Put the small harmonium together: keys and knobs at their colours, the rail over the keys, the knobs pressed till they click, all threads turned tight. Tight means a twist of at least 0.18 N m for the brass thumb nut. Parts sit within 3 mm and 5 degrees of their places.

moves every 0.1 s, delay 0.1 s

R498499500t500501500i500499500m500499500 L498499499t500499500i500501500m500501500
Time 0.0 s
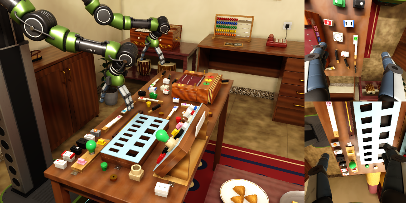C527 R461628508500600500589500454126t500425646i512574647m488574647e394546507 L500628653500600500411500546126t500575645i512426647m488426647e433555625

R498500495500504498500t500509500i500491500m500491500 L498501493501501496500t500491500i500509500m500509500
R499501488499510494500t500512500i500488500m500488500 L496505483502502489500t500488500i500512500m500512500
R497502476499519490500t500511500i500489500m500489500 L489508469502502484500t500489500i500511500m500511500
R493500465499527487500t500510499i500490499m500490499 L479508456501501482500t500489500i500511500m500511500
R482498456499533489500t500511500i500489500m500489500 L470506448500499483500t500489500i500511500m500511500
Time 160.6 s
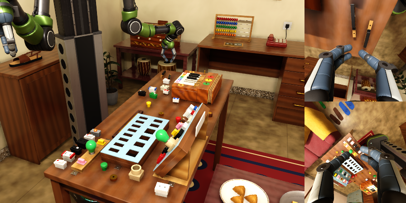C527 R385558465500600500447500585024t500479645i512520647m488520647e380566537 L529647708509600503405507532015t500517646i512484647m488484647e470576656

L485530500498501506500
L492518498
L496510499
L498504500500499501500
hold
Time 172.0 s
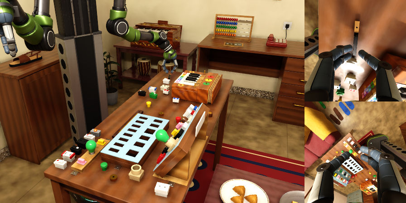C527 R386558465500600500447500585024t500479645i512520647m488520647e380566537 L531659688500600500598500482015t500516645i512485646m488484646e451574641

hold
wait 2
L500507502t500504500i500496500m500496500
L500513503500499500500
L500518504
L501519503500499500500
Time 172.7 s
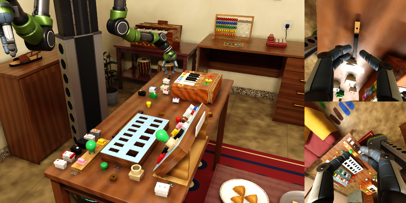C527 R385558465500600500447499585024t500479645i512520647m488520647e380566537 L531662689500600500598500482021t500519645i512482646m488481646e451574642

L500517502
L500514501
L499508501
hold
L500501501
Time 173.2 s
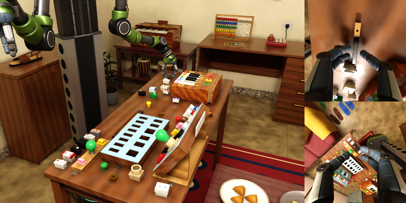C527 R386558465500600500447500585024t500479645i512520647m488520647e380566537 L531668689500600500599500483023t500520645i512481646m488480646e454575643

hold
L500500501
hold
Lt500496500i500504500m500504500
hold
Lt500496500m500504500
Lt500496500i500504500m500505500
Lt500496500i500504500
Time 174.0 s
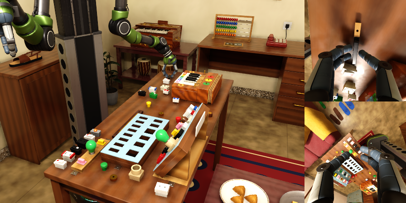C527 R385558465500600500447500585024t500479645i512520647m488520647e380566537 L531668689500600500599500483015t500516645i512484646m488484646e454575643

Lt500496500i500504500m500504500
Lt500496500i500504500m500505500
Lt500501500i500499500
Lt500498499i500501499m500501499
Lt500494497i500504498m500504498
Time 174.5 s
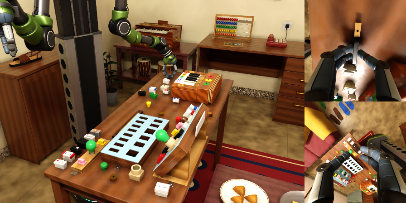C527 R385558465500600500447500585024t500479645i512520647m488520647e380566537 L531668689500600500599500483009t500514646i512487647m488488647e454575644

Lt500489495i500508497m500506497
Lm500507497
hold
hold
L500489501
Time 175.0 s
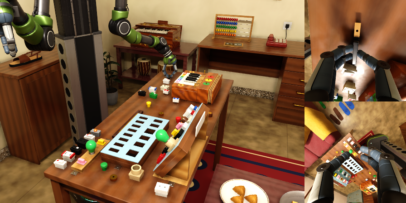C527 R385558465500600500447499585024t500479645i512520647m488520647e380566537 L531668689500600500599500483007t500512644i512488646m488488646e454575644

L500476500
L502460496500503500500
L504450490500508500500
L509448479500519500500
L513453468500529500500
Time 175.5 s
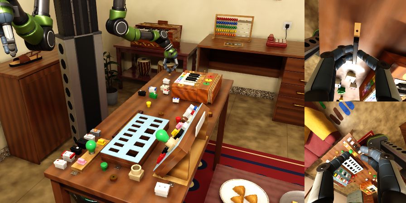C527 R385558465500600500447500585024t500479645i512520647m488520647e380566537 L532654687500600501597500477007t500512644i512488646m488488646e450574641

L518467458500537501500
L520479453500541501500
L522488451500543500500
L522492451500543500500
L522494450500543500500
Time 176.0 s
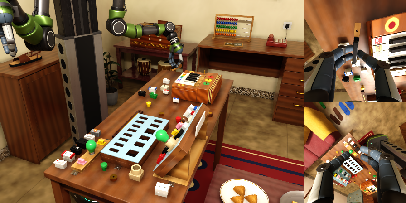C527 R386558465500600500447499585024t500479645i512520647m488520647e380566537 L540642668500600502570502429007t500512644i512488646m488488646e449574645

L522494450500543500500
L522494449500544501500
L522495449500544501500
L522495449500544501500
L522495450500543501500
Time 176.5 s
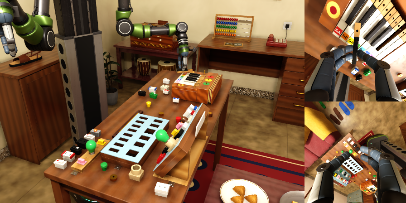C527 R385558465500600500447500585024t500479645i512520647m488520647e380566537 L549639646501600504512504401007t500512644i512488646m488488646e460576652

L521497452500542501500
L519500456500538501500
L514508469499527501500
L508514482499515501500
L503513493
